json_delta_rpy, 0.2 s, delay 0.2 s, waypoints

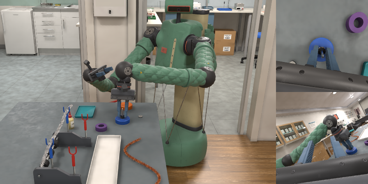R 908 246 173, 8 93 35, 96 3 -28, 45. L 1015 506 39, 20 16 -97, 64 -77 0, 21. Camera 1858 1545 654, -63 -69 -35, -74 67 1

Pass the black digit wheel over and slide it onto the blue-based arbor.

{"right": {"position": {"x": 0.1, "y": 0.3, "z": 0.0}, "rotation": {"roll": -0.2, "pitch": 0.4, "yaw": 0.1}}, "left": {"position": {"x": -0.3, "y": -0.6, "z": -1.4}, "rotation": {"roll": -0.1, "pitch": 0.2, "yaw": 0.0}, "grip": 0.34}}
